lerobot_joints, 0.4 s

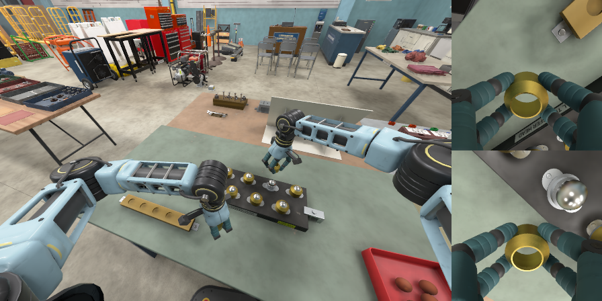R joints 96 23 -109 69 -79 77 101, 571 -137 935, 0 0 -100, -54 84 0, 19, tips 19 -16 130, 19 19 130, -19 22 130, -19 -21 131. L joints 69 35 -81 130 -106 98 129, 315 67 935, 0 0 -100, 80 60 0, 22, tips 19 19 130, 19 -20 130, -19 -20 131, -19 19 130. Torso joints 715. Base. Camera 136 11 1420, 72 10 -69, 14 -99 0
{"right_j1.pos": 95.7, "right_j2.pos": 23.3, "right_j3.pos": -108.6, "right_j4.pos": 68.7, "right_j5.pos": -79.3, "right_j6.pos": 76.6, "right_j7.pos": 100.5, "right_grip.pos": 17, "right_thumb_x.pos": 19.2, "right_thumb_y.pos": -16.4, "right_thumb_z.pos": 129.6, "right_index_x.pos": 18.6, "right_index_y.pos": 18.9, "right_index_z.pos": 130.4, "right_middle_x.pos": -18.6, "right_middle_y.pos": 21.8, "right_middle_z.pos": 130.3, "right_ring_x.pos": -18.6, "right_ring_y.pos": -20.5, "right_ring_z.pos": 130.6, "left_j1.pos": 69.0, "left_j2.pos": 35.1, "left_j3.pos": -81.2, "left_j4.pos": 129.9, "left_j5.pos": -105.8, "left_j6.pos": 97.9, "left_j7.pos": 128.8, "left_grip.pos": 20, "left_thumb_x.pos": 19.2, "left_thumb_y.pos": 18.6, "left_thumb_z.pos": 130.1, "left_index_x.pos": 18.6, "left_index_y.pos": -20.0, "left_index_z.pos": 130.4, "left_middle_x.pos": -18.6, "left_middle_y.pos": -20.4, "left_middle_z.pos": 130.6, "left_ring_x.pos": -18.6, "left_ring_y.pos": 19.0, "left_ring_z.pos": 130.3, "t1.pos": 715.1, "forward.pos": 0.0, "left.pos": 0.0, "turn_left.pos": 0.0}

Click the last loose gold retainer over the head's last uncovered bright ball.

{"right_j1.pos": 99.2, "right_j2.pos": 30.9, "right_j3.pos": -109.7, "right_j4.pos": 89.4, "right_j5.pos": -81.7, "right_j6.pos": 75.4, "right_j7.pos": 113.2, "right_grip.pos": 3, "right_thumb_x.pos": 18.2, "right_thumb_y.pos": 1.6, "right_thumb_z.pos": 121.6, "right_index_x.pos": 18.6, "right_index_y.pos": -11.7, "right_index_z.pos": 115.3, "right_middle_x.pos": -18.6, "right_middle_y.pos": -10.2, "right_middle_z.pos": 114.3, "right_ring_x.pos": -18.6, "right_ring_y.pos": 10.5, "right_ring_z.pos": 114.6, "left_j1.pos": 73.9, "left_j2.pos": 38.0, "left_j3.pos": -76.6, "left_j4.pos": 112.4, "left_j5.pos": -100.7, "left_j6.pos": 97.6, "left_j7.pos": 108.8, "left_grip.pos": 6, "left_thumb_x.pos": 18.2, "left_thumb_y.pos": -2.4, "left_thumb_z.pos": 121.2, "left_index_x.pos": 18.6, "left_index_y.pos": 12.0, "left_index_z.pos": 114.4, "left_middle_x.pos": -18.6, "left_middle_y.pos": 11.6, "left_middle_z.pos": 114.6, "left_ring_x.pos": -18.6, "left_ring_y.pos": -12.0, "left_ring_z.pos": 114.3, "t1.pos": 715.1, "forward.pos": -0.2, "left.pos": 0.1, "turn_left.pos": 0.0}
